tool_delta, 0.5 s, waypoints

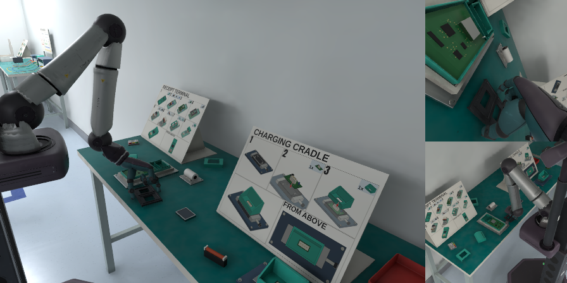R -232 565 938, 24 88 -41, 87 -1 50, 53, tips 15 0 124, 15 93 125, 6 44 74, -10 40 66, -21 39 60. Base. Camera 583, 0 37 93, 100 0 0

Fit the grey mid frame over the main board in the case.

R503500506500500500479t500514500i500486500m500500497r500500498l500500498 B500500500
